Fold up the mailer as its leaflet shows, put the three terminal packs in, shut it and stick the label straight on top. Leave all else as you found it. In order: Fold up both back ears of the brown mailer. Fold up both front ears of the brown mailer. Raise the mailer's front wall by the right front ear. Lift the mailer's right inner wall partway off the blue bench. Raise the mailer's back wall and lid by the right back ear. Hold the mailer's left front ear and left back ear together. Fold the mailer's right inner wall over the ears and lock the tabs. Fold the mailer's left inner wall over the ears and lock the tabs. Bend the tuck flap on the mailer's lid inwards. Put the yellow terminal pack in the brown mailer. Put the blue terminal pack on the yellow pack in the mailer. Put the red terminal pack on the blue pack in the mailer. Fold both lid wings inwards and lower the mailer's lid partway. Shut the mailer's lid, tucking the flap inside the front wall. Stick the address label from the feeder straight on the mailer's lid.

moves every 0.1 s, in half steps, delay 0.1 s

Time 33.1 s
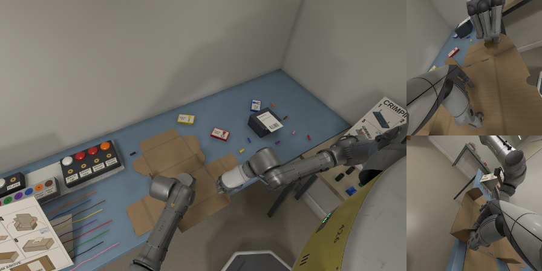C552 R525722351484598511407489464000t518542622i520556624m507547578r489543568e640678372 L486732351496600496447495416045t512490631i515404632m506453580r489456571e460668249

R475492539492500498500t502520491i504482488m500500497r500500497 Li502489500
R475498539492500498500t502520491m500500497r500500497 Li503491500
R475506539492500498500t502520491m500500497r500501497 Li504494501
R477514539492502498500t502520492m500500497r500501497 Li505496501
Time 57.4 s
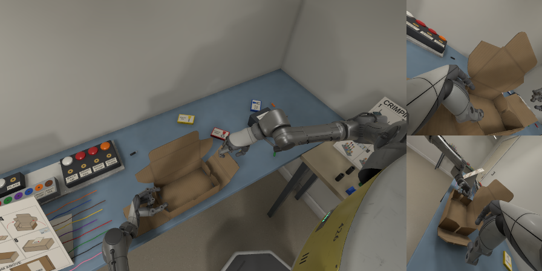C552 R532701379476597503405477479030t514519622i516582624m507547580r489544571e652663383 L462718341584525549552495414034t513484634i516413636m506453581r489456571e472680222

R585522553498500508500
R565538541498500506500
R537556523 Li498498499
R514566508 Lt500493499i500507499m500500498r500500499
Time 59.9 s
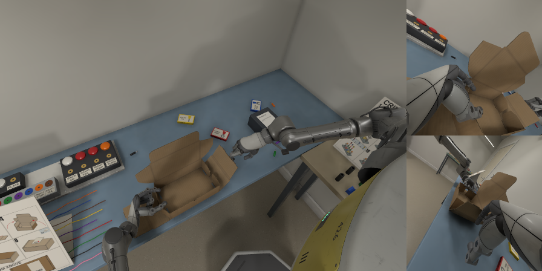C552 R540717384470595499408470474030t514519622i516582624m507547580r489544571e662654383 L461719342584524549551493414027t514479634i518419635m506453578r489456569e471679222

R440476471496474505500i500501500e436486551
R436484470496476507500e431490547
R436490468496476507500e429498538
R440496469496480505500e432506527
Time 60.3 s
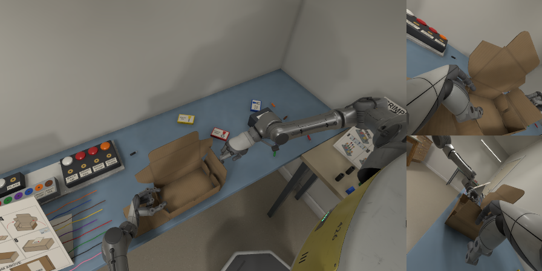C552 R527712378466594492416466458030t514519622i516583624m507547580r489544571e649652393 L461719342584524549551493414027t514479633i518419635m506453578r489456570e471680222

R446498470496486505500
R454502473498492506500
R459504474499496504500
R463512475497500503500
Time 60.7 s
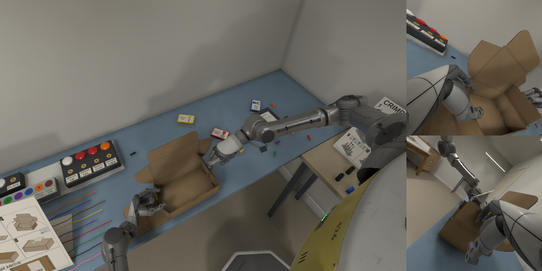C552 R516712372464592486422461450030t514519622i516583623m507547580r489544571e637654396 L461719342584524549551494414027t514479633i518419635m506453578r489456570e471679222

R469520479499500502500t500501500i500500501
R474532482504500495500t500502500i500499501
R479536486508502488500t501507499i501494499m500500498r500500498
R488534490514502479500t501516497i502487496m500500496r500500497
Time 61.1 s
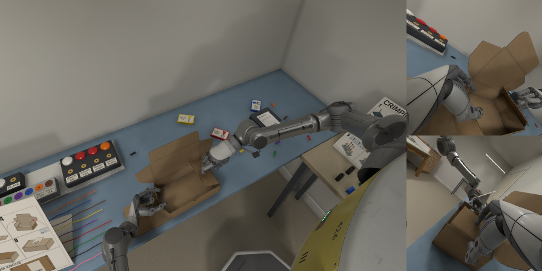C552 R509716368463592485423461450027t515519622i517579623m507547580r489544571e630660394 L462719342584525549551493414027t514479633i518419635m506453578r489456570e471679222

R495526495519502470500t501519496i502483495r500500497
R497520495520504466500t502526493i504478492m500500497r500500497
R495518495520504466500t501519495i502488496m500500497r500500497
R496518493522504467500t501515497i501495500m500500497r500500497
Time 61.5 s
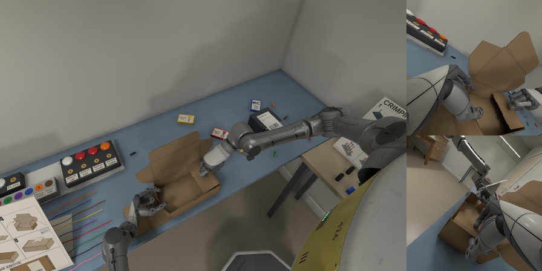C552 R509721367482598497416482448012t516528621i519564619m507547576r489544568e623665392 L462719342584525548551493414028t514480633i518419635m506453578r489456570e471679222

R496518493522502467500t500508500i499501503m500500497r500500497
R496518493520502466500t500505501i499505505m500500497r500501497
R497518495520502464500t499503501i498508505m500500497r500501497
R497516495520502464500t500502501m500500497
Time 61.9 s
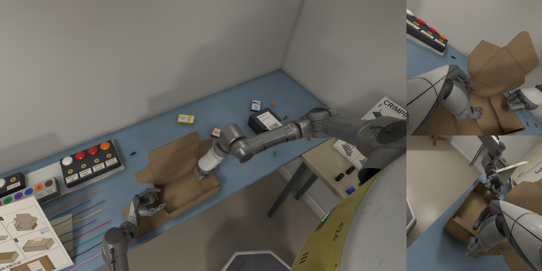C552 R509724367505599511414510449010t516529621i519563620m507547572r489544564e612665393 L461719341584524549551493414028t514480633i518419635m506453578r489456570e471679222

R497514495522502467500t500501500m500501499
R499514496522502467500i500498499m500500501r500500501
R499518498520504466500t501502499i501497499
R501524498516504471500t500502499
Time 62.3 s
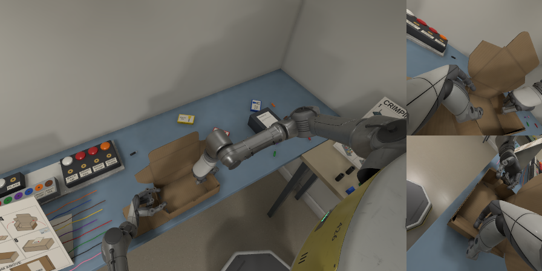C552 R509726367526594524419535453015t516527622i518569622m507548570r489545562e597665393 L461719341584524549551494414028t514480633i518419635m506453578r489456570e471679222

R501526498512502479500t501506499i500500501m500500509r500499508
R506520502508500488500t502520496i501490498m500500507r500499506
R509514505t504533490i503482493m500500502r500500501
R513512506t505538487i504479491m500500497
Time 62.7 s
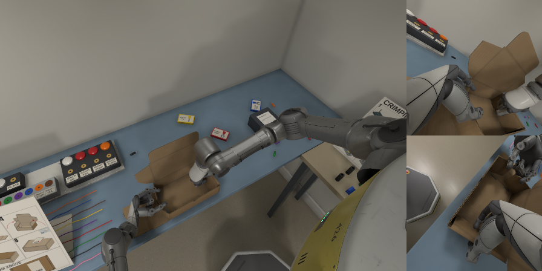C552 R509729367542585532425553460018t515522622i519566619m507547575r490544567e587664390 L461719341584524549551494414028t514480633i518418635m506453578r489456570e471679222

Rt504537486
R508508502t504534487i504480491m500500497r500500497
R502504499t503529489i503485494m500500497
R504504499t503529489m500500497r500501497
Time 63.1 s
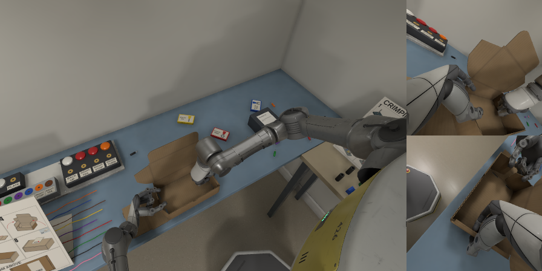C552 R510730368543584533426553460003t517533620i520558617m507547574r489544565e588664391 L462719342584525548551493414028t514480633i518419635m506453578r489456570e471679222

R504504501t503529488m500500497r500501497
Rt503530487i503484492m500500497
Rt503530486m500501498r500501498
Rt503530486m500501498
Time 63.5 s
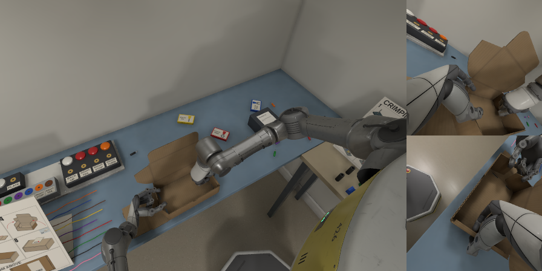C552 R510729368543584533426553459003t517533622i520558618m507547570r489545562e588664391 L461719341584524549551494414028t514480633i518419635m506453578r489456570e471679222

Rt503529486r499501499
R506506502t502523490i502488494m500501499r500501500
R510500503t501508497i501496498m500500501r500500501
R511494505t500499500i500499500r501499500
R511486505496500507500i500499500m500499501r500499500
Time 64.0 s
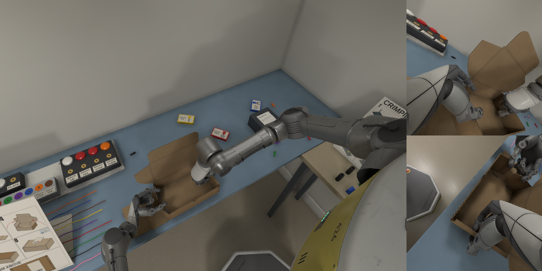C552 R511729368542584533426553460004t517534622i520559619m507548568r489547561e589664391 L461719341584524549551493414028t514480633i518419635m506453578r489456570e471679222

R509480505489498516500t500498500i500499500
R509478505486498521500
R509480507485500523500t500501501i498506504m499500511r500498511
R507492504484502527500t500504501i498506504
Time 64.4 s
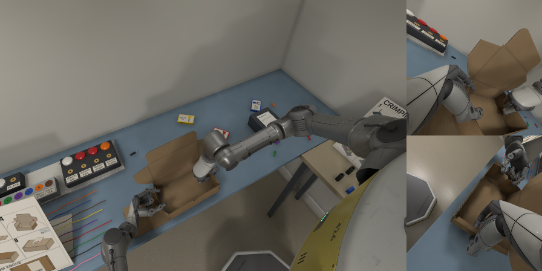C552 R511725368532591527421541455006t517532622i520560620m507547569r489545561e595664393 L461719341584524549551494414028t514480633i518419635m506453578r489456570e471680222

R505506504483504531500
R505518504483502531500t501505500
R503522503484500527500t501506500
R505528504489500518500t500503499i500497499
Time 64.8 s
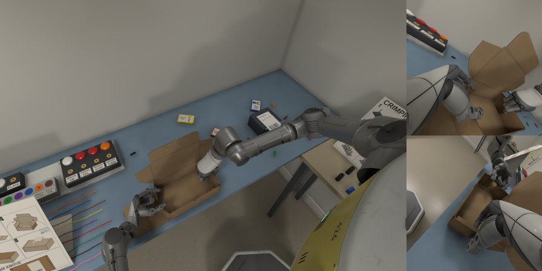C552 R511726368513598516414519453006t517535623i518567624m506548578r489544571e609666393 L461719341584524549551494414029t514480633i518418635m506453578r489456570e472680222

R507534504493500510500t501508497i501493497m500499500r500500498
R507538504494500507500t501513495i502489495m500500497r500500498
R509542505495500505500t502516495i502489495m500500497r500501498
R511540505t502517496m500500497r500501498
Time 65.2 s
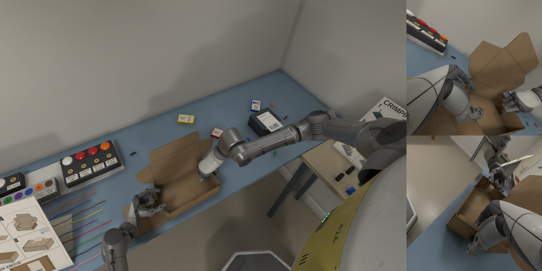C552 R510729368504599512413510451005t517532622i520559621m506548576r489546564e613667391 L461719341584524549551494414029t514480633i518417635m506453578r489456570e472679222

Rt502517496m500500498
Rt501513497i499502501m500499500r500499501
R513530504t501507500i499508504m500499504r500497505
R513514504493504504500t500503501i498511505m500498504r501495507
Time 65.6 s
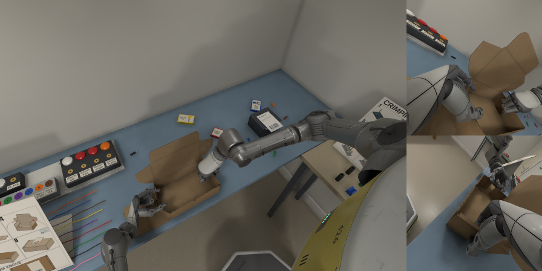C552 R510729368505599513414511450004t517532621i520556619m507548574r489548562e613667391 L461719341584524549551494414029t514480633i518417635m506453578r489456570e472680222

R513494504490504506500i498509504m500500503r501495507
R512478503492504506500t501504500m500500503r501496508
R509468505494504507500t501503499i500499501m500499503r500498507
R506474502t500501499i500495500m500499502r500499503
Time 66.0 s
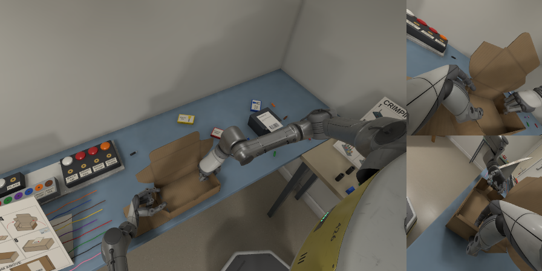C552 R511726368503599511413508451009t517533623i518566624m507549580r489543570e615667392 L461719342584524549551494414029t513481633i518419635m506453578r489456570e471680222

Ri501494500r500500501
R504498499498500501500i501494499
Ri501494499
Ri500495500
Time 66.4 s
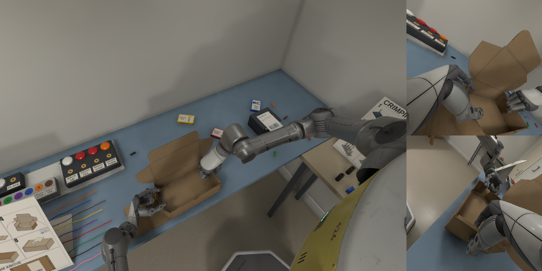C552 R511724368501600509413506451006t517532623i519561624m507548582r489543572e617666393 L461719341584524549551494414029t513481633i518418635m506453578r489456570e472680222

R502498501t500503499i500499499r500500499
Rt501507498i501497498m500499497r500500498
Rt501511496i501493495r500500497
Rt501514495i502491494m500499496r500500497
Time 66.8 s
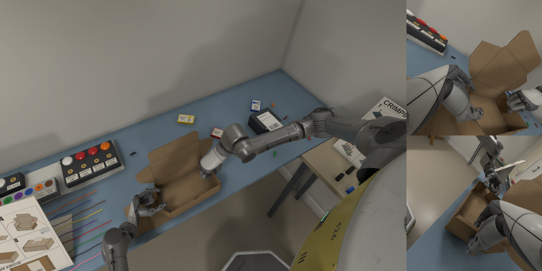C552 R511724368501600509413506451003t517533622i520556623m507548581r489543571e617665393 L461719341584524549551494414029t513481633i518418635m506453578r489456570e472680222

Rt501513496m500500496r500500497
Rt501514496i501492496r500500497
Rt501513496i501493497r500500497
Rt501513496m500500497r500500497
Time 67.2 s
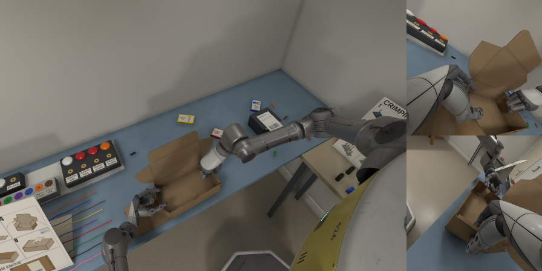C552 R511724368502600509413506451002t517534622i520555621m507550579r489543567e617665393 L461719341584524549551494414029t513481633i518418635m506453578r489456570e472680222

Rt501513496m500500497r500501497
Rt501513496m500500497r500501497
Rt501513496m500500497r500501497 L505506497499500502500
Rt501513496m500500497 L504486499501500511500
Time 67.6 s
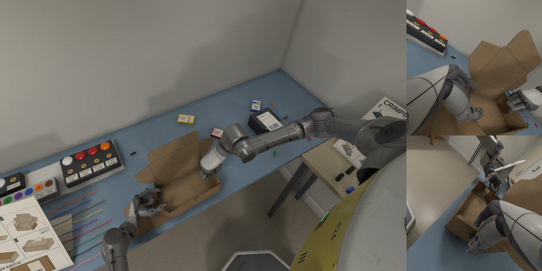C552 R511724368501600509413506451002t517535622i521555622m506551577r489544563e617665393 L461719341584524549551494414029t513481633i518418635m506453578r489456570e472680222

Rt501513496m500500497r500501498 L500466500501500519500e479480480
Rt501513496m500500497 L482466491494500529500e459460470
R502498499t501512495i501492495m500500497r500502499 L463484475483500537500t500502500i500498500m500500502r500500501
Rt501512495 L462516473482500534500
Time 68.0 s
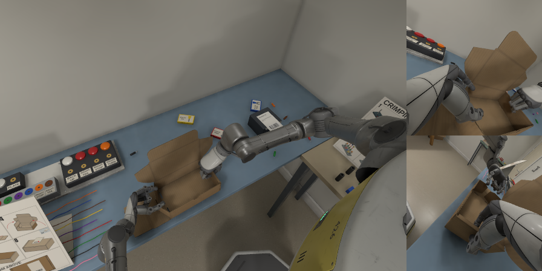C552 R511724369501600509413505451002t517535622i521555622m506552574r489545561e617665393 L458715340579540548552500414032t513482634i516416635m506453578r489456570e467675217

Rt501512496m500499498 L472542480484500527500
Rt501512496 L497538497492500514500
Rt501512496 L518518511496500505500
Rt501512496m500499498 L531508517
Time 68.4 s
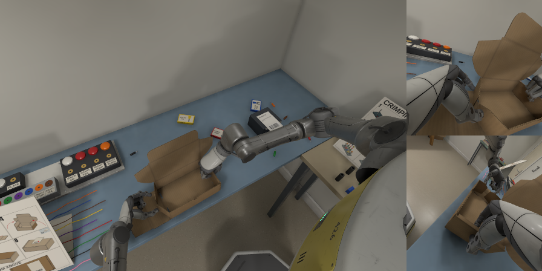C552 R511724369501600509413505451002t517535622i520556622m507551571r489547560e617665393 L454722338571555543552500414034t513484634i516414635m506453580r489456571e462670215

Rt501512496 L529504514
Rt501512496m500499498 L508496500
Rt501512496m500499498 L483488487
Rt501512496m500498498 L479488486
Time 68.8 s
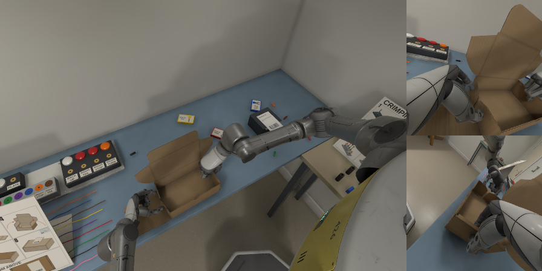C552 R511724369501600509413505451002t517535622i520556622m507550570r489547560e617665393 L458723340571556543552500414034t513484634i516414635m506453580r489456571e463672216

Rt501512496 L488494490
Rt501512496
Rt501512496
Rt501512496
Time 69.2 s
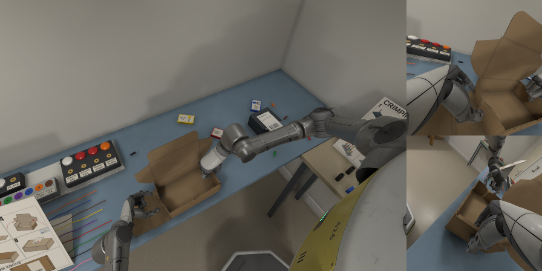C552 R511724369501600509413505451001t517535622i520556622m507549568r489547560e617665393 L454721338571556543552500414034t513484634i516414635m506453580r489456571e462670215

Rt501512496
Rt501512496
Rt501512496
Rt501512496
R502498499t501512496
Rt501512496
Rt501512496
Rt501512496
Rt501512496
Rt500512496 Lt500501501i500499501
Rt500512496 Lt499506502i500492502
Rt500512496i502491495 Lt498515501i500483501
Rt500512496 Lt497518500i500481499
Rt500512496 Lt497519498i500482497
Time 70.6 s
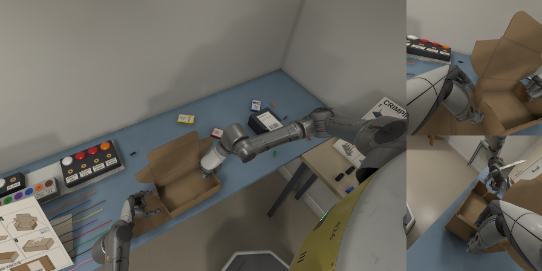C552 R511724369501600509413505451001t517536622i520556622m507549568r489547560e617665393 L454721338571556543552500414044t512490635i516406637m506453580r489456571e462670215

Rt500511496 Lt498513498
Rt500511496
Rt500511496
Rt500511496
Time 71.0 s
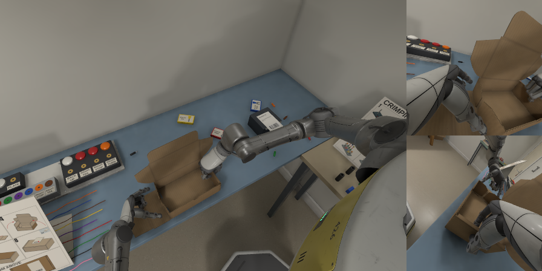C552 R511724369501600509413505451000t517536622i521556622m507549568r489547560e617665393 L454721338571556543552500414073t509510633i516388634m506453580r489456571e462670215

R502498499499500502500t500506498i500495497 L497494497502506507500t501495501i500508502
Rt500501500i500499500 L487488494503516519500t501491501i500512502
R502496501499500504500t500499500i500501500 L477484492504524530500t502489500i500514501
R502496501497500503500 L476484489505528535500t502490500i500512499
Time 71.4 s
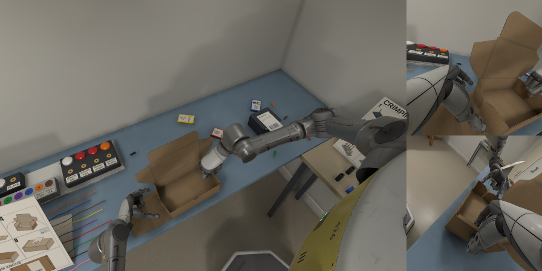C552 R511724369500600508413504451002t517535622i521557623m507549568r489547560e618666392 L453720337569562539545506411062t510503634i516398636m506453580r489456571e461670216

R502490499496500505500t500499499i500501499 L476484489507530535500t501491499i500510495
R502480499 L477484487507530535500t502490496i500510492
R497466495497504503500t499496500i500504500 L476482489507530533500t502489493i500509490
R485452487498512499500t499492500i499514501m500499505r500498505 L479484488505528533500t503489490i500504495
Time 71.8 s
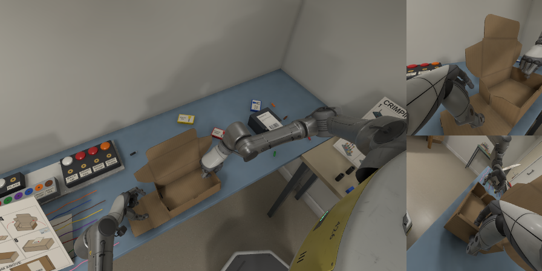C552 R511722369497600507413501451004t517533622i521558622m507549568r489547560e620665393 L447718335560575529525518405044t512492633i516411631m506453580r489456571e457666218

R474454482499520496500t499491500i498514501m500499506 L478486490505528535500i500504496
R469472479498528493500t499495500i497510501m500501508r500499506 L479486488505528535500t501497496i501503498
R469490477498534493500t500499500m500500507r500499506 L477486487505528533500t500499498i500503498
R471496477498534493500t500502500m500500506r500499505 L479486488505530533500t500499499
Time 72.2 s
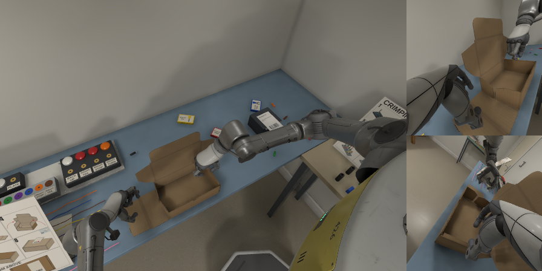C552 R505714365501600504406503467019t516525622i518572623m507548575r489545566e614667391 L441716332543588521497525403030t514482623i517418624m506453580r489456571e454662220

R473500478498534493500t501503500m500499504r500499504 L480486488505530535500t501498499
R472506480498534493500 L480486488505528535500t500498502i501505499
R474522480498532493500t499498500i499505500 L480494488505526533500t500500499i500501500
R476546483500528494500t499493500i499508500 L480504488506526531500t500498500i500502500
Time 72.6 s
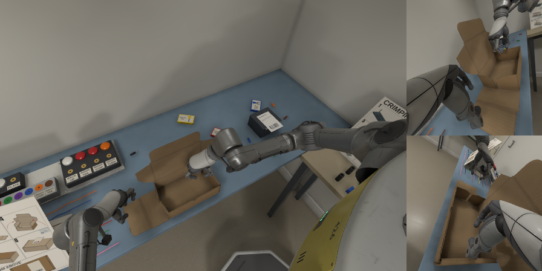C552 R499715361507600501401508491016t516528622i518573624m507547580r489544571e606675384 L435714329524595518470525408027t515480623i517421623m506453580r489456571e451658221

R483568487499520496500t498490502i499511501 L484520489505524526500t500500499i499497501
R493578494501510498500t498489505i499511505 L490540493503516518500i500498500e501504517
R502572499t498489507i500511508 L497552497501508511500
R504550501t498492506i500508507 L502552499
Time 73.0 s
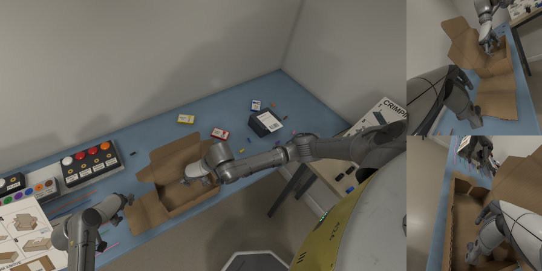C552 R496729358511599499401511503034t514517625i516586627m507547580r489544571e602682375 L431720328511598519454522414028t515480622i517419624m506453580r489456571e451658222

R504528499t498493504 L504542499
R507518498t500497502 L502526501
R506518500t500500501i500505502
Rt500501500 L499502502
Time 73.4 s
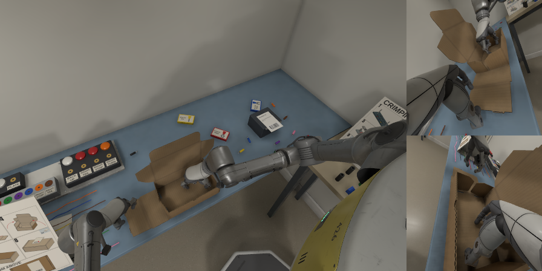C552 R496732358508600500400508503042t512509631i516588631m507547580r489544571e603683373 L431728327510598519453521414028t515480622i517419623m506453580r489456571e453661225

R506518500i501506502 L500500500
Ri501508502
Ri501509503 L502498501
Ri501510503
